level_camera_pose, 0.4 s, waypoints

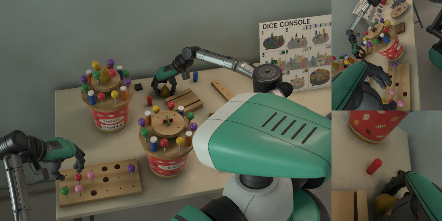R -8 1109 1138, 1 100 0, -100 1 6, 37, tips 15 20 125, 24 72 126, 6 72 126, -10 40 66, -21 39 59. L -267 880 589, 0 100 0, -75 0 -66, 32, tips 15 -23 124, 24 -71 125, 6 -71 125, -10 -40 66, -22 -39 59. Base. Camera 1126, 0 73 68, 100 0 0
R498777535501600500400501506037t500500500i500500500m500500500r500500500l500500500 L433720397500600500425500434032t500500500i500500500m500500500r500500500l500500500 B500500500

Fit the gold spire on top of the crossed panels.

R498777535501600500400501506020t502527492i498488496m499487495r500500498l500500497 Li500501500
